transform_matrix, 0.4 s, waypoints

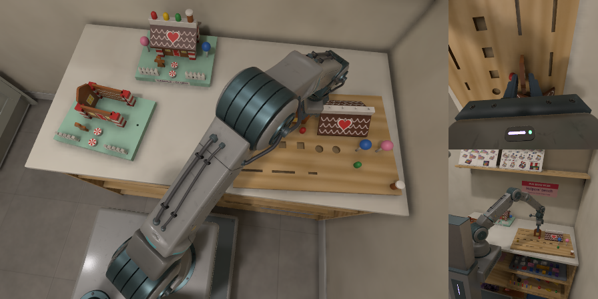R 563 -357 92, 0 0 -100, 100 9 0, 22. Base. Camera 144 -149 797, 34 5 -94, 13 -99 0
matrix: -0.085 0.996 -0.001 0.563 0.996 0.085 0.003 -0.357 0.003 -0.001 -1.000 0.092; gripper: 0.022
base: 0.000 0.000 0.000

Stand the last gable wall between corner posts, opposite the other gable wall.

matrix: -0.086 0.996 -0.001 0.563 0.996 0.086 0.003 -0.357 0.003 -0.001 -1.000 0.092; gripper: 0.000
